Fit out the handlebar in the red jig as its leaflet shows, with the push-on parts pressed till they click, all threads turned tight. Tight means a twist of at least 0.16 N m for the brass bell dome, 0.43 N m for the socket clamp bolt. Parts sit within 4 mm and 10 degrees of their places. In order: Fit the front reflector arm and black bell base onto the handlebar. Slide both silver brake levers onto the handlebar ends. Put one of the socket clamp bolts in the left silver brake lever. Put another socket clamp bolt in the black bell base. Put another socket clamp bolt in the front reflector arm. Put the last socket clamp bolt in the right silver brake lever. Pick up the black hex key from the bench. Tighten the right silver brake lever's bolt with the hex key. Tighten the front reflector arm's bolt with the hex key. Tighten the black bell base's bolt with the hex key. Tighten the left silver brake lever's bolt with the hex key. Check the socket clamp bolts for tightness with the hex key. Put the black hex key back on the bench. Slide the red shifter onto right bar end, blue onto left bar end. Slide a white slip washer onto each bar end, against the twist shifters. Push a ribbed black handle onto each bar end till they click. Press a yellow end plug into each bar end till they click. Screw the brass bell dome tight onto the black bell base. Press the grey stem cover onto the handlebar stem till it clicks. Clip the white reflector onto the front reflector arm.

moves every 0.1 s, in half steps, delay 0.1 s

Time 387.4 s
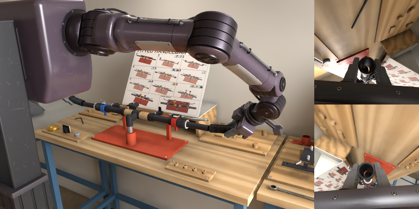C518 R554612485459564565457550424030e522522401 L391612596575564486554450568030e303522546

hold
hold
R496500499 L500500494
R492500500 L503498494
R490500501 L504500493
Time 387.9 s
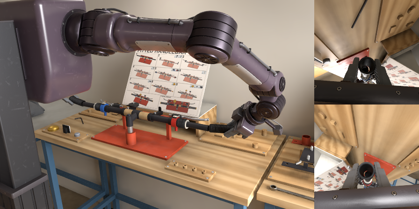C518 R553612486459564565457550424030e522522401 L392612596575564486554450568030e303522546

R490500501 L504502493
R490502501 L503504494499500499500
R493504501501500501500 L501504496
R496506499 L501506496
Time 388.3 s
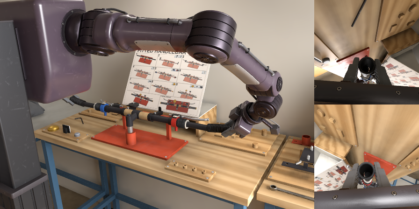C518 R552612487459564565457550425030e521522400 L393612595576564486554451568030e303522546

R496506499503500503500 L501506496499498496500
R496506499 L501506496497498494500
R496506499501500501500 L500506497497500494500
R494506500503500506500 L500508497494500491500
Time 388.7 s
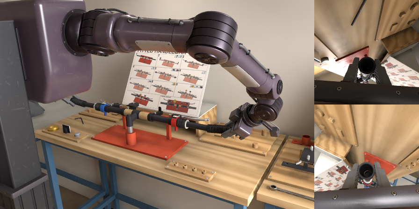C518 R551613487458562566456550425030e522522401 L394613594578561485553450569030e304522547

R494508500504500507500 L500510497492500489500
R494508500506500509500 L500506497493500490500
R496508499507500510500 L497504497497498494500
R496506499506500509500 L497502497499498499500
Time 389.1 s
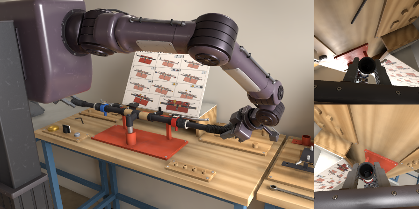C518 R551614487454556569453550428030e523524403 L394614594582554482549450571030e305523549

hold
hold
hold
R489502503 L507502493
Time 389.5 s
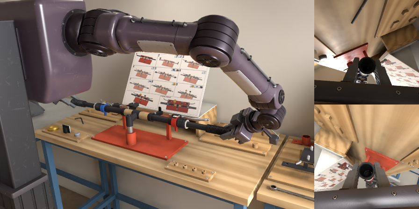C518 R551615487453554569452550428030e523524404 L394615594582554481549450572030e305523549

R477502511 L519500485
R463502522 L534500475
R450502529501500501500 L546502467
R449500530 L549502464
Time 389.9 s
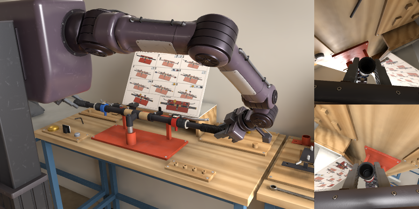C518 R545615491453554569452550428030e523524403 L400614590582554482549450572030e305523549

R453500529 L543500469
R464500521 L533500476
R473502512 L523500483
R479502510 L517500486
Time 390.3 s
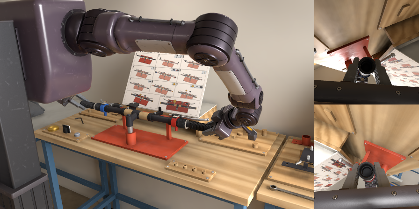C518 R536615497453554570451550428030e522523402 L409614584582554481549450572030e307524551

R483500508 L513502487
R484500507 L511502489
R483502508 L516500487
R479502510 L519500485
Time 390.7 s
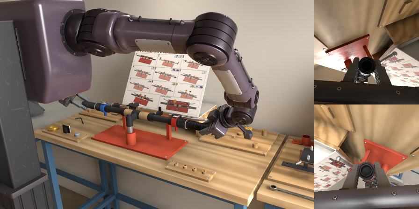C518 R534615499453554570451550428030e522523401 L410614583582554482549450572030e307524551

R476502512 L523500483
hold
hold
R483502508 L516500487
R487502504 L510500490
R493502501 L506500494
R497502497501498501512 L501500496500502497512
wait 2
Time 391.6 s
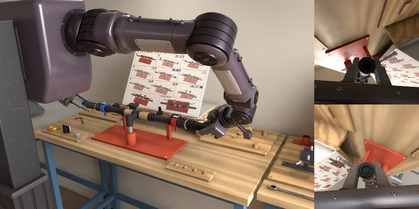C518 R534615499454554570451550429030e522523401 L410614583582555483549450572030e307524551

hold
L500502497
hold
hold
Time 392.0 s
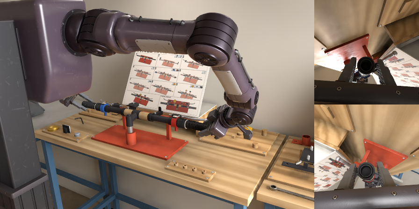C518 R534615499453554570451550428042e522523401 L411614583582554482549450571042e307525551

hold
hold
hold
R499500499 L494500497
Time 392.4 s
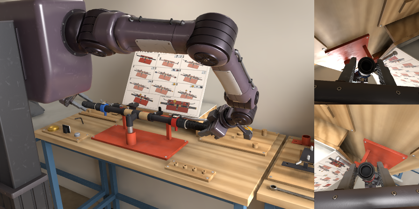C518 R534615499453554570452550428042e522523402 L411614583582554482549450571042e307525551

hold
L496502499
R497500497
hold
R499500496 L496500499
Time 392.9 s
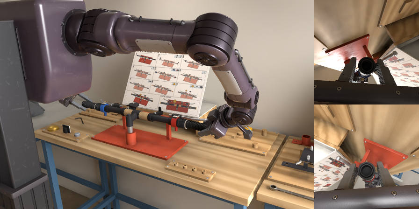C518 R534615499453554570452550428042e522523402 L411614583582554482549450571042e307525551

R503496489 L489496500
R509488480 L479488501
R519476468 L462478504
R529468458500498497500 L449468511501502501500
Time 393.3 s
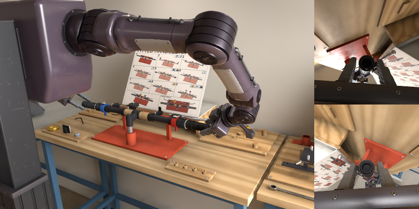C518 R536612495453554570452550428042e521521399 L406612584582554482549450571042e304523548

R540474472497490483500 L450472526513508510500
R547484499493480467500 L464482543524516519500
R549498530491472453500 L487496561536526529500
R553506552489466443500 L502508574546532536500
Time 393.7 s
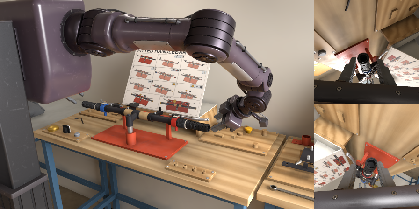C518 R545607493456564564468555423042e521521399 L399607591575564483559447560042e302521546

R556510560488460439500 L509512581552534539500
R557508562488458436500 L507508582553534540500
R559504560488460433500 L505504582555534542500
R559502560490460432500 L505504582555534542500e587492572
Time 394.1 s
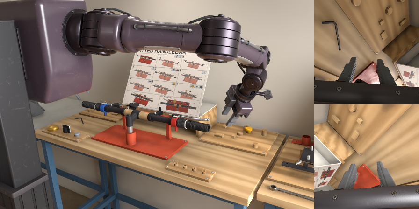C518 R558609506475585546518551416042e527524412 L401609610550586497585452521042e311523556

R560502562490460432500e524500608 L506504584555534542500e590492569
R563504564488460433500 L506502589555534542500e594492565
R566506567488462433500 L509512586550534540500e597498556
R561516566491464439500 L510516588548530537500
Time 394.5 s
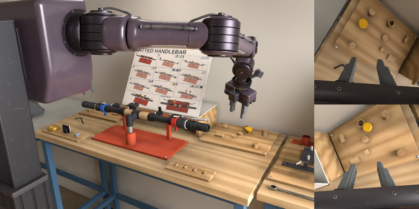C518 R573610520507593535562523425042e531524426 L403610628525594524596479483042e323520565

R550530557493474456500 L509532572534520526500
R538546544496486476500 L506546552518510513500
R525550531499494487500 L504548535508504506500
R514544517 L501542524504502501500
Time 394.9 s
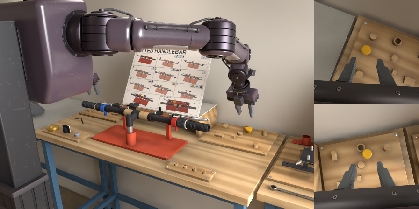C518 R584618533527590533578500437042e532528443 L405619645514590541595500468042e337523572

R506530509 L500528511
R501518501 L499516504
R499508499 L497508500
hold
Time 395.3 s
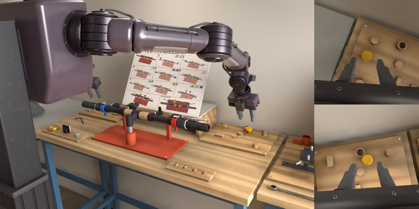C518 R586623535528590534577500437042e531530446 L406623647514590541594500467042e339525573

hold
hold
R499512499 L499510501
R503524503 L501522507
R507536507 L503534511
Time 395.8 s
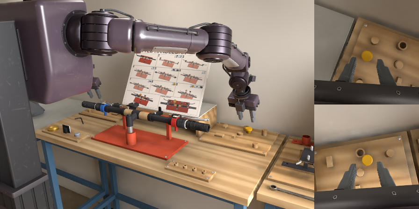C518 R586625536528590534577500437042e531531449 L406625648514590541594500467042e342526574

R507540510 L503538514
R503532506 L501530510
R496518501500500500500 L500518503
R489510497 L496508499
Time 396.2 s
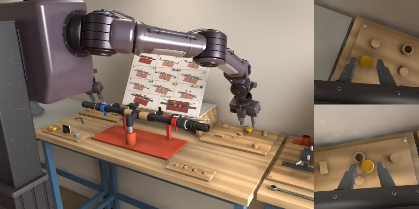C518 R590632539528590533577499436042e529535455 L408632651514590541594500467042e346529575

R480504500
hold
R473504504500494503500
hold
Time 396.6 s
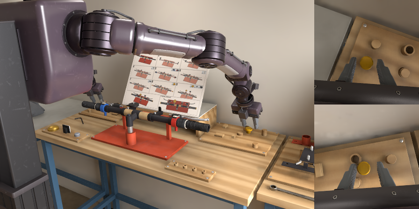C518 R591632538529590533576499435042e529535455 L408632651514590541594500467042e346530575

hold
R474506505 L497504497
R470510510 L497506497
R469514511 L497510500
